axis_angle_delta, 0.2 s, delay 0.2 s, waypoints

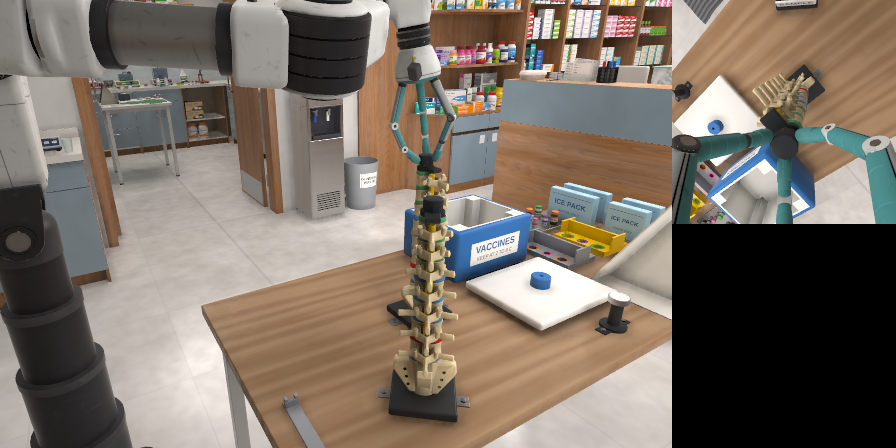R 699 -181 362, 16 -4 -99, -31 95 -8, 25, tips 0 -19 199, 17 10 199, -15 10 199. Base. Camera 111 -860 566, 46 81 -36, 87 -50 -3

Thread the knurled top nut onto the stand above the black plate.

position: 0.0 0.0 0.0; rotation: -0.01 0.01 -1.00 39.1; gripper: 1.0; thumb: 0.0 0.6 -0.1; index: -0.9 -0.5 -0.3; middle: 0.8 -0.7 -0.2
base: 0.0 0.0 0.0
